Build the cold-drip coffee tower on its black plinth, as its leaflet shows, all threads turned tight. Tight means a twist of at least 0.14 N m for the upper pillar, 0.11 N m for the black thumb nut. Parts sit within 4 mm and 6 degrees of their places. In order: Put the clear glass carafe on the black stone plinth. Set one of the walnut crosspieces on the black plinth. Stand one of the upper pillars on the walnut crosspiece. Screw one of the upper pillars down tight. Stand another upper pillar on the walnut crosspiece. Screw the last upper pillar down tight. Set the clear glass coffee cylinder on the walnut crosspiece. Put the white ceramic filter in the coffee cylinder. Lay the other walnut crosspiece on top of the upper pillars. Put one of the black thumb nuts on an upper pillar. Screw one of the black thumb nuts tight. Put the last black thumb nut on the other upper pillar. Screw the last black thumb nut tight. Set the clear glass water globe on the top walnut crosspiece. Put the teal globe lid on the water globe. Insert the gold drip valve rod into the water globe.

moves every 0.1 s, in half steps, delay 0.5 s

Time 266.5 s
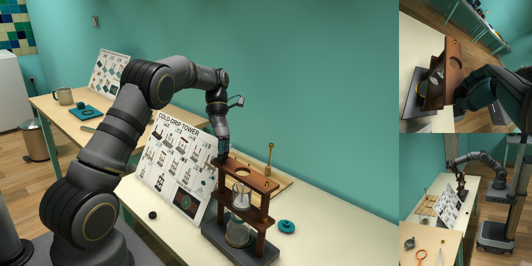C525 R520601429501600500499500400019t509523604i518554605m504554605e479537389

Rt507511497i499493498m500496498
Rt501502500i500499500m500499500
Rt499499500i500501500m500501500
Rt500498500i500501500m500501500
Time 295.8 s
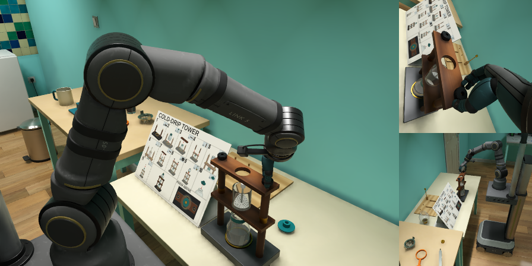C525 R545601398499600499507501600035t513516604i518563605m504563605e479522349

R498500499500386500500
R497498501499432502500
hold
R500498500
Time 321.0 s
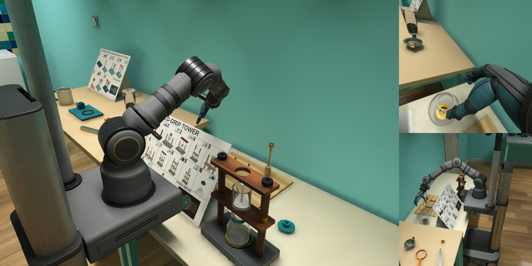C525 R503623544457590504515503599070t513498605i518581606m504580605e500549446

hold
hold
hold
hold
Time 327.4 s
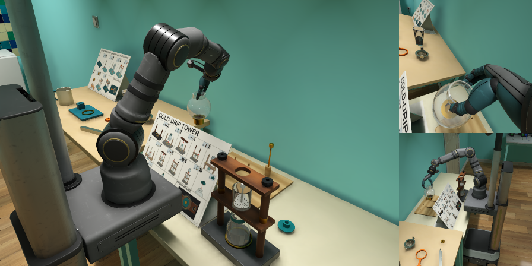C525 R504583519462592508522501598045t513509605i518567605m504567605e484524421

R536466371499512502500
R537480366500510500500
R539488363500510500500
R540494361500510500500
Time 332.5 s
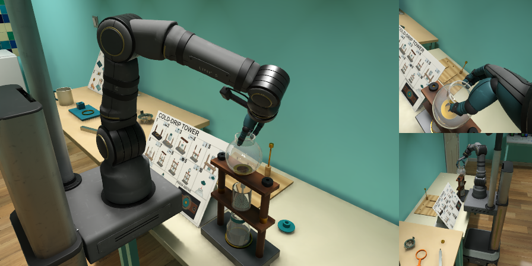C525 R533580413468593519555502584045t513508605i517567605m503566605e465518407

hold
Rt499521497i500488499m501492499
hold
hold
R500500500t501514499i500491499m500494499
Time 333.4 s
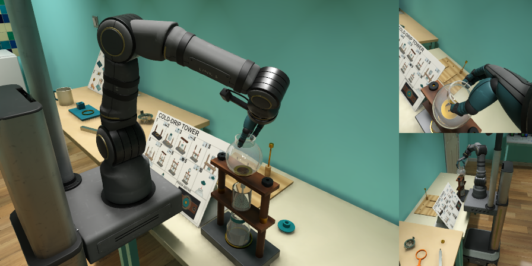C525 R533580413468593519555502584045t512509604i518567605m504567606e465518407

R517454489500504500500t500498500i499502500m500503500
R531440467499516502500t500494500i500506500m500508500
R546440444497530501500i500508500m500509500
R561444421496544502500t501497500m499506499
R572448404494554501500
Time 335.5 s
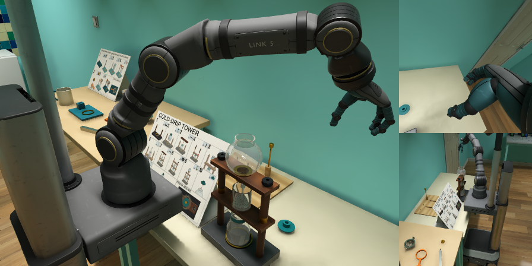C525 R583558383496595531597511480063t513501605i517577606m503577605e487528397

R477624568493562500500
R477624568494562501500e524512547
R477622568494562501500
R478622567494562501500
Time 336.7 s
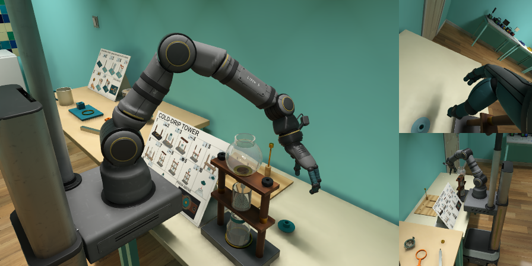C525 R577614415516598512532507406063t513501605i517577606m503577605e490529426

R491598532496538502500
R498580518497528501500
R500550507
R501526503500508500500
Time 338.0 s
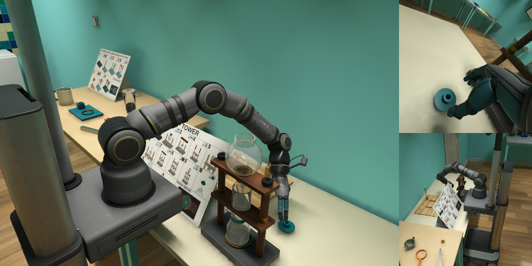C525 R572655432517598495469500405063t513501605i517577606m503577605e509563443

R509540497i500498500m500499500
R506528499t500509499i500493499m500498500
Rt500501500i500499500m500499500
Ri500502500m500498500
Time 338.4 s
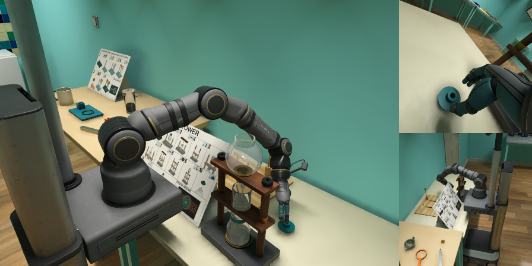C525 R573661432517598495469500405050t513508605i517569606m503572605e510567443

R500500500
hold
hold
Rt500505500i500495500m500495500
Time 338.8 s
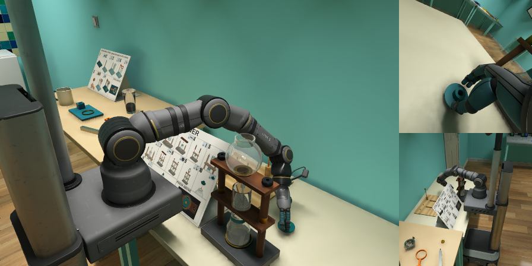C525 R574666431517598495469500405043t513512605i518566605m503569605e512573443

hold
Ri500495500m500495500
Rt500504500i500495500m500495500
Rt500504500i500495500m500495500
Rt500504500i500494500m500495500
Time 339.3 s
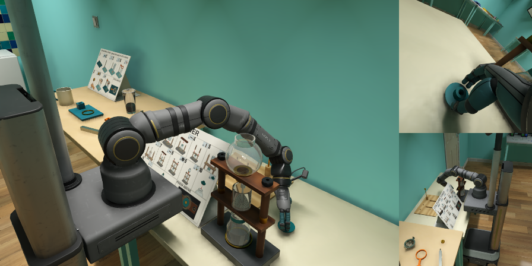C525 R574667431517598495469500405043t513511605i518567605m503567605e512574443

Rt500505500i500494500m500495500
Rt500505500i500494500m500495500
Rt500505500i500494500m500495500
Rt499500500i500499500m500495500
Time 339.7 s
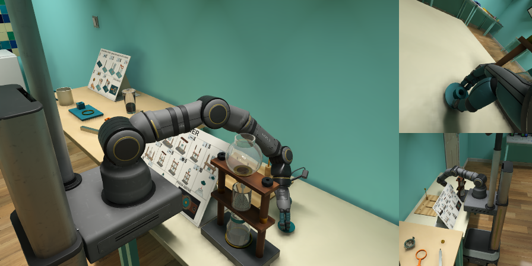C525 R574667431517598495469500405031t513517605i518561605m503561605e512574443

Rm500495500
Rm500495500
Rt501506499i500495499m500500499
Rt501513497i500492498m500499499
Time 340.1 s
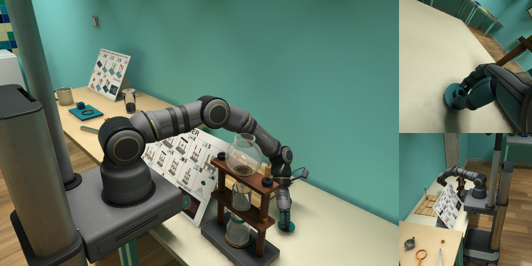C525 R574667431517598495469500405020t513522605i518554606m503555605e512574443

Rt501514497
Rt501512497i499493498m500498499
R501490498i499492498m500497499
R501474498
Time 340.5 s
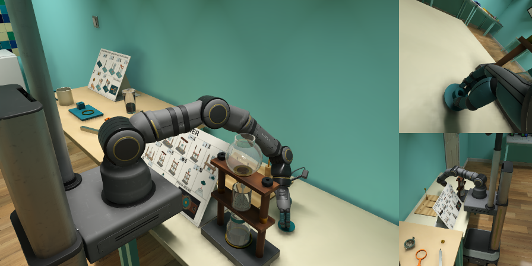C525 R574667431517598495469500405019t512520605i518554606m503550606e512574443

R500460500
R500456500
R500464500
hold
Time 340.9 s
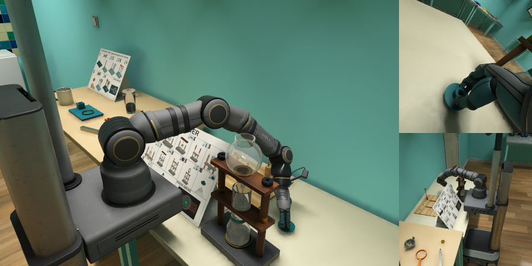C525 R574667431517598495469500405016t512523605i518553606m503551605e512574443

hold
hold
hold
R497470498500498500500
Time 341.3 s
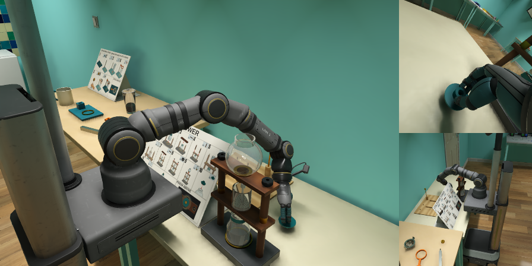C525 R574661431517598495469500405016t512523605i518553606m503551605e511570443

R492438497500496500500
R487400494500494500500
R483378494500492500500
R481364492500492500500e455396481
R479360491500492500500t502512497i499490496m501496498
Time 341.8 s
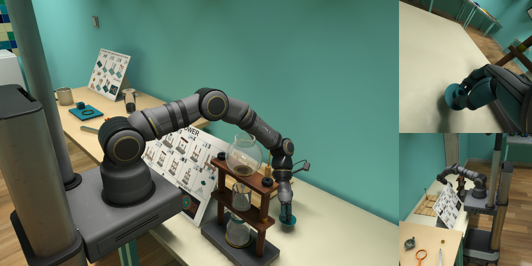C525 R574660431517598495469500405016t512523605i518553606m503551605e511568443

R480358490499492502500t502513496i499489496
R480358490499492502500t502514496
R482358491497492501500
R482358491497492501500
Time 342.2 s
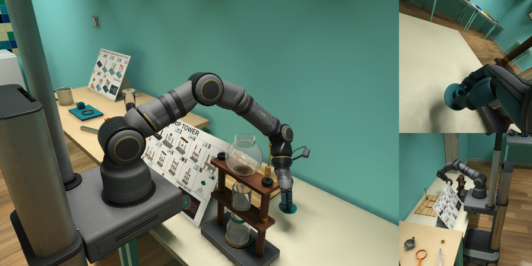C525 R572644430517598495473500404016t512523605i518553606m503551605e507556442

R481358492500492500500
R481358492500492500500
R482360491500492500500
R480360490499492502500
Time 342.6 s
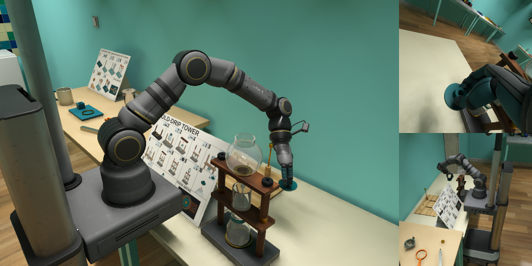C525 R569624429517598496477500403016t513523605i517553605m504551605e498541439

R476360489499492502500
R468364486499492502500
R446380477498492499500
R423402464498492499500
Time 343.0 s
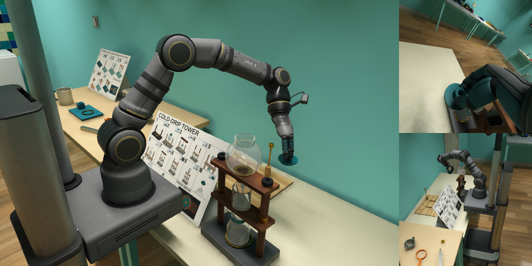C525 R566597428518598497482500402016t513523605i517553605m504551605e489530434

R398434455500492500500
R383462448499490502500
R377486444499492502500
R383502448499492502500
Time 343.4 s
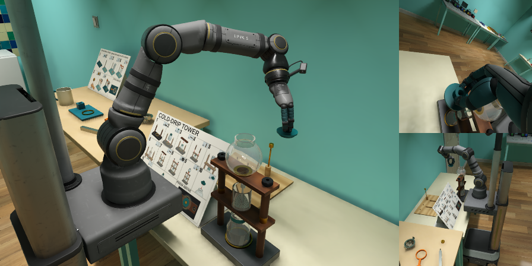C525 R562577426518598497486500401016t513523605i517553605m504551605e481524430

R417524463
R454540479499496502500
R484538495
hold
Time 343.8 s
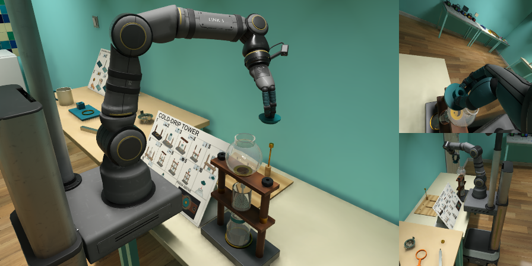C525 R548564420519598498491499400016t513523605i517553605m504551605e465517420

hold
hold
hold
hold
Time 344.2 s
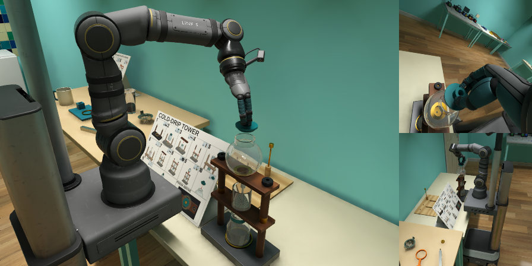C525 R532567413519598498495499400016t513523605i517553605m504551605e450516410

R503504499503500502500
R503506499506502502500
R503510499506502502500
R501512498
R500514500
R500514500
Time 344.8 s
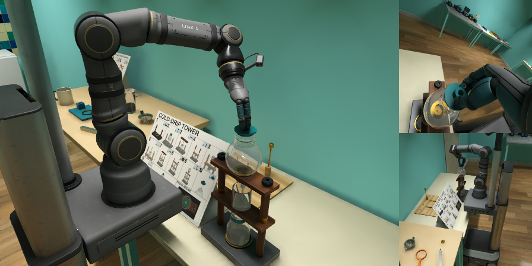C525 R532569413518598498496499400016t513523605i517553605m504551605e450516410

R502514501
R502514501
R503514499
R503514499
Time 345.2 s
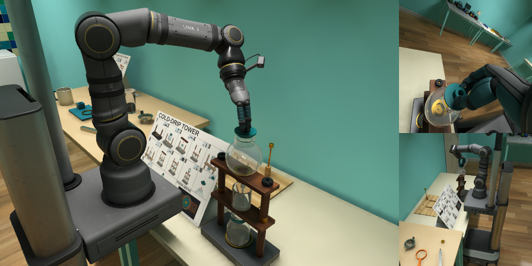C525 R532571413517598500495501400016t513523605i517553605m504551605e450516410

R503512499
hold
hold
R502500501
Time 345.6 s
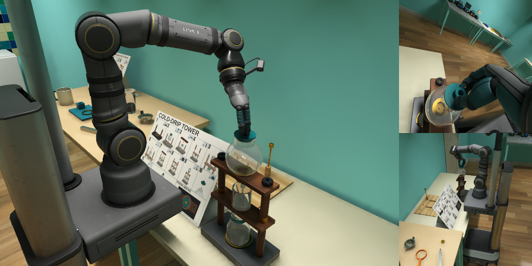C525 R532573413517598501495502400016t513523605i517553605m504551605e450516410

hold
hold
hold
hold
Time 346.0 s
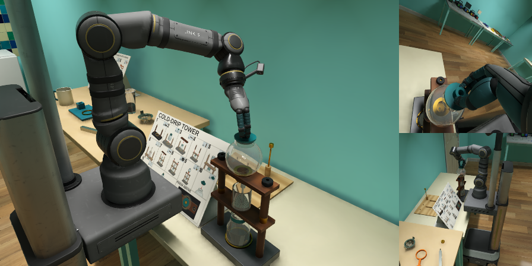C525 R532575413517598500495501400016t513523605i517553605m504551605e451516410

hold
Rt501510498i500492498m500498500
Rt500503500i500498500m500499500
Rt500499500i500501500m500501500
R502498501t500499500i500501500
R501478506500498500500t500498500i500502500m500502500
R505458515500494500500t500498500i500502500m500503500
R519456544501482498500t500494500i500507500m500508500
R535470575501470498500t500493499i500510499m500511500
R551486602502460497500t500495499
R558494616502454497500t500498500i500504500
R562498621502452497500m500502500
R562500624502450497500
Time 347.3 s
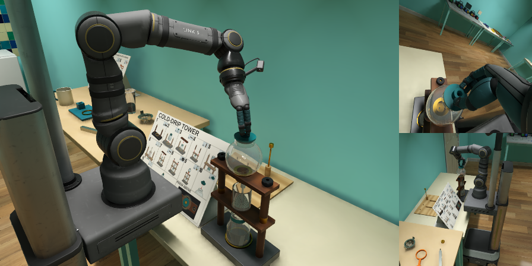C525 R532573413517598501495502400021t512520605i518555606m504553605e450516410

R562500624502450497500
R562500624504450498500
R562502621505450496500
R562506621505450496500
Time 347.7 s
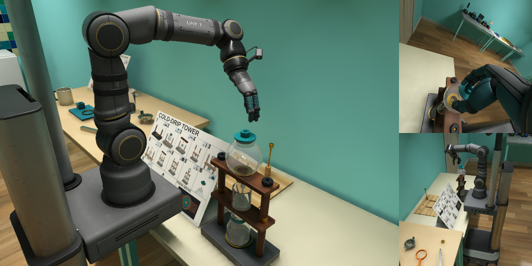C525 R538568427518598505515502401037t512514604i518564605m504563605e455516414

R563518620503448495500
R561532616503446495500
R556554608503444495500
R551574598503444495500
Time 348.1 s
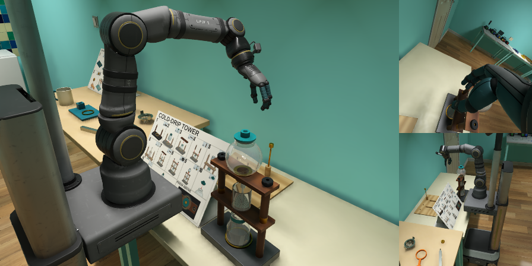C525 R548568448517598511542503409038t512514605i518564606m504564605e462517421

R545594584503446495500
R542606575503448495500
R537614567504450498500
R537618564504450498500
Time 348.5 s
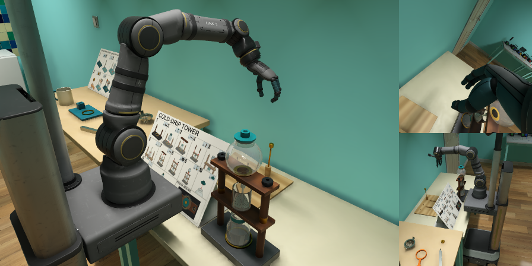C525 R558570468515597517566503425038t512514605i518564606m504564605e470520430

R535618563504450498500
R533618562503452495500
R531614556503456495500
R525608545503462495500
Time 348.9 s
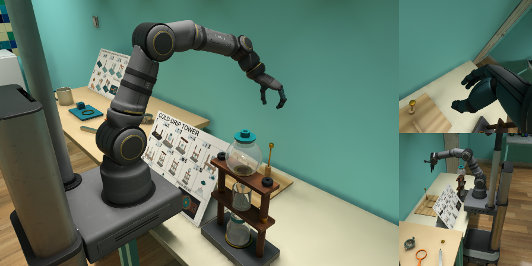C525 R566584483511597522585502448038t512514605i518564606m504564605e477524436

R517594533504470498500
R510576521503478499500
R505548510
hold
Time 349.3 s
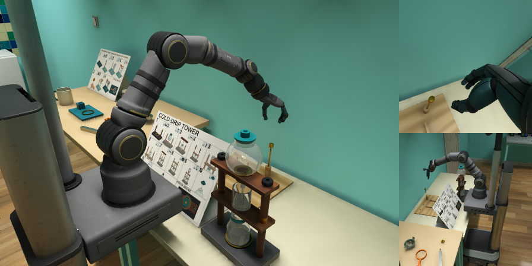C525 R570601493506597525596502471037t512514605i518564606m504564605e485531441

R502508501501498498500
hold
hold
hold
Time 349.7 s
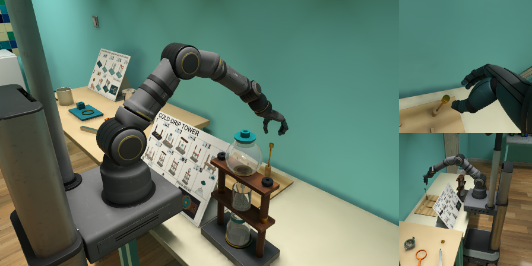C525 R574619501502596528600500492037t512514605i518564606m504564605e492538445

R501518503
R503536507
R503550509
R502550511
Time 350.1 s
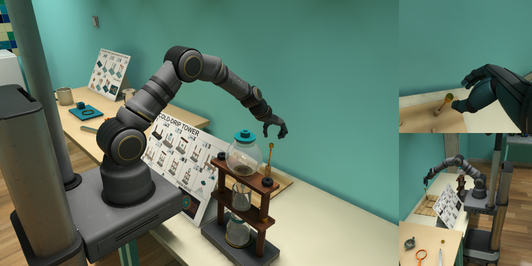C525 R575622502501596528600500495037t512514605i518564606m504564605e493540445

R502544511
R501540510
R501528506
hold
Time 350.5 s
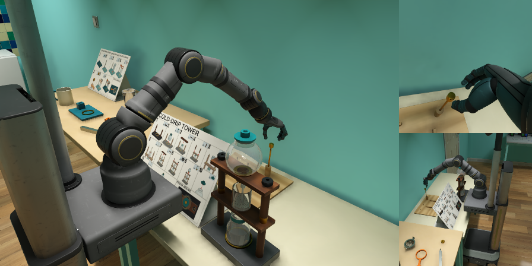C525 R575626502501596528600500495037t512514605i518564606m504564605e493541446

hold
hold
hold
hold
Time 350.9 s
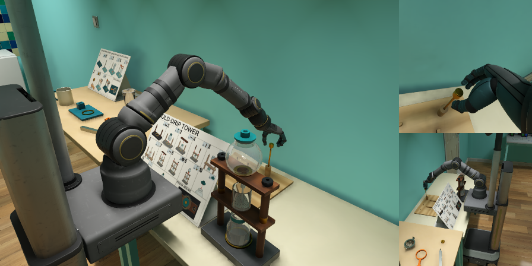C525 R575633504502596528600500495037t512514605i518564606m504564605e495546450

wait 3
Rt500506500i500494500m500495500
hold
R499500497t500506499i500494499
Rt500505499i500493499m500495500
Rt500504500i500494500m500495500
Rt500503500m500495500
Rt500503500i500496500m500495500
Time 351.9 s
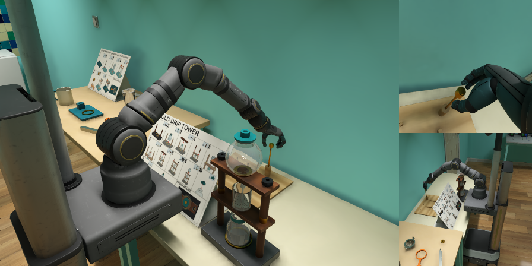C525 R575634504502596528600500495037t512514605i518564606m504564605e495547451

Rt500504500i500495500m500495500
Ri500495500m500495500
Rt500499500i500500499m500495500
Ri500501499m500495500
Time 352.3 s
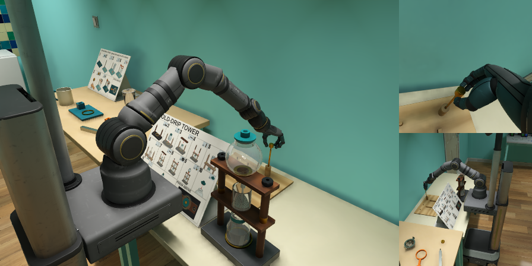C525 R575634504502596528600500495021t513522604i518555605m504557605e495547451

Rm500495500
Rm500495500
Rt500502500m500499500
Rt501508498i500496499m500499499
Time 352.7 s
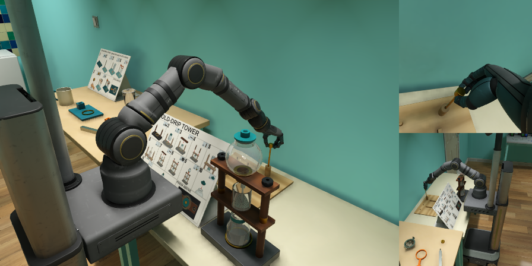C525 R575634504502596528600500495014t512524605i518552606m504551605e495547451

Rt500503500i500499500m500498500
Rt500501500i500501500m499500500
Rt501506499i499496499m500498499
Rt501513496i499492497m500497498
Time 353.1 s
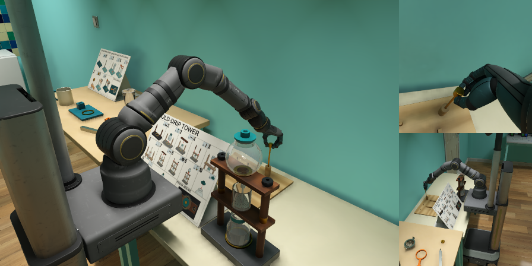C525 R575634504502596528600500495014t512522605i518552605m504546605e495547451

Rt502515495i499489497m501496498
R501486498
R501466498i500489496m500497499
R502444501t502505499i500493498m500499500
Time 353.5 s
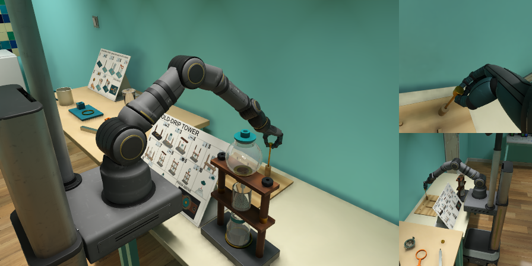C525 R575634504502596528600500495011t512525604i518553605m504543605e495547451

R502432501t500498502i500502501m500500501
R502428501499500502500t500499501i500502501
R501434498t499495502i500504502m499502501
R501450498t499500502i500500502
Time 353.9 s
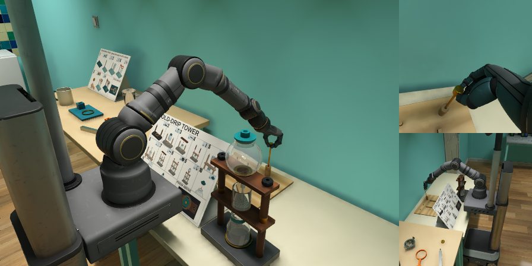C525 R575634504502596528600500495001t512531603i517550605m504540603e495547451

R500472500500500500500i500499501
Rt500503501i500495500
Rt500503500
Rt501507497i500495498m501497499
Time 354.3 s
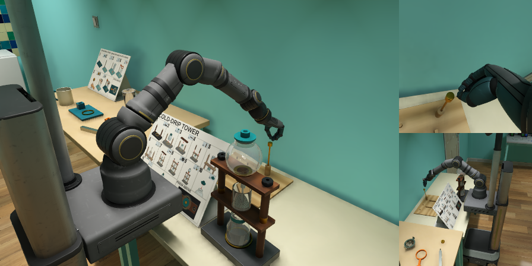C525 R575624504502596528600500495000t514534603i517546604m504540604e494542448

Rt501508497i500495498m501498499
Rt500499499i500503500m500506501
R501502498t500485501i500515501m500517502
R500508500t500479500i500516500m500519501
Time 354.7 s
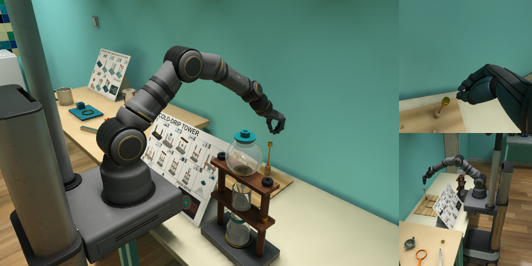C525 R575618504501596528600500495000t513533605i517546605m503542605e493540446

R499514502t500481501i500517500m500515500
R497520501m500510499
R497522501
R497522501
R499522502
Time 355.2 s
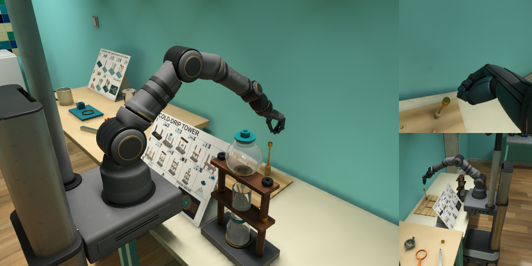C525 R575618504501596528600500495002t513533604i518548605m504547606e493540446

R498522503
R499520502
hold
hold
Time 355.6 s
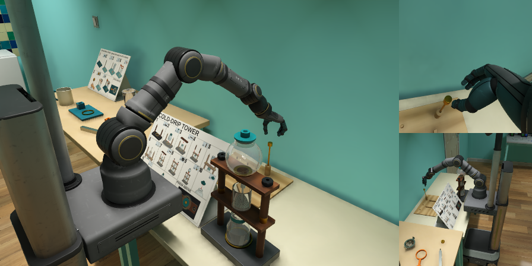C525 R575621504501596528600500495037t513514605i518564605m504564605e493541447

hold
hold
R499518504
R500538512
